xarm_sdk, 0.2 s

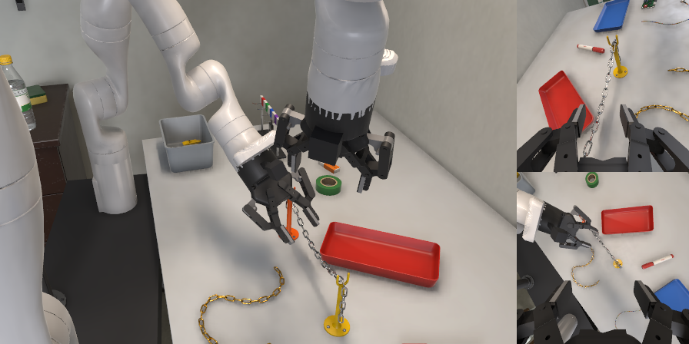R 431 -176 307, 8 34 -94, 85 -52 -12, 85. L 430 -39 112, 47 -58 -66, -88 -37 -31, 50. Camera 252 -683 636, 14 84 -53, 99 -16 0
right.set_servo_cartesian([430.6, -176.0, 306.6, -172.8, -19.2, 56.1])
right.set_gripper_position(849)
left.set_servo_cartesian([429.8, -39.1, 112.1, -155.1, -43.2, -84.9])
left.set_gripper_position(502)

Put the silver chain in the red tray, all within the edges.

right.set_servo_cartesian([430.6, -175.9, 306.6, -172.8, -19.2, 56.1])
left.set_servo_cartesian([436.5, -47.4, 103.1, -155.1, -43.2, -84.9])
